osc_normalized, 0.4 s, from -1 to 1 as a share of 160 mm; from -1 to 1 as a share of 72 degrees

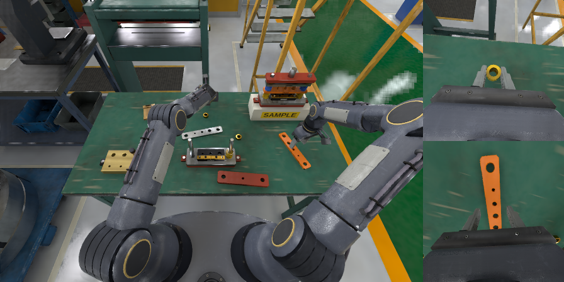R 501 -409 59, 0 1 -100, -37 93 1, 60. L 802 20 62, 67 0 -74, 0 -100 0, 30. Base. Head 0 56. Camera 46 -2 763, 56 0 -83, 0 -100 0

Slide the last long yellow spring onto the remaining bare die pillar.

[0.000, 0.000, 0.000, 0.000, 0.000, 0.000, -0.09, -0.425, 0.082, 0.269, 0.000, 0.000, 0.000, 1.00, 0.000, 0.000, 0.000, 0.000, 0.000]
